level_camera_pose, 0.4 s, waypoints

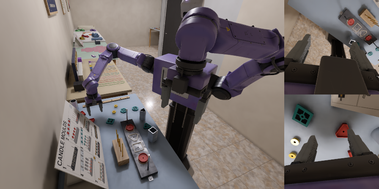R -305 615 764, 0 100 -1, -83 0 -56, 71. L 118 249 325, 0 100 0, -75 0 66, 94. Base. Camera 718, 1 52 85, 100 -3 0
R424654441500600499417500444071 L530562331500600500425500566094 B500500500

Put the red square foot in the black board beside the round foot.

R388667461500600500431500428071 L529562331
